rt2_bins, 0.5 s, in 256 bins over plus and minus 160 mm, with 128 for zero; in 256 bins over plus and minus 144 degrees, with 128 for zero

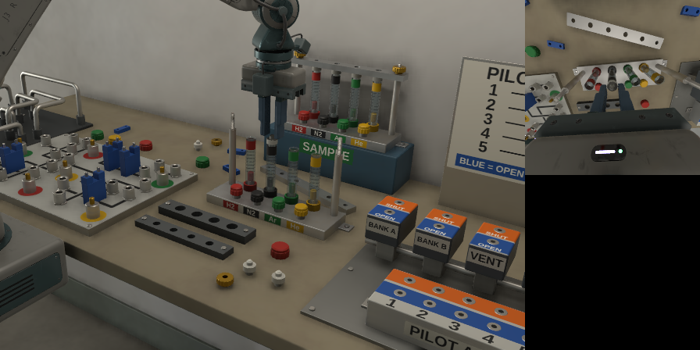R 522 -303 1007, 1 -1 -100, 0 -100 1, 20. Base. Camera -357 -849 1369, 77 49 -40, 55 -83 3

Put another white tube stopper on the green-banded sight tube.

0 64 97 121 128 128 128 199 128 128 128
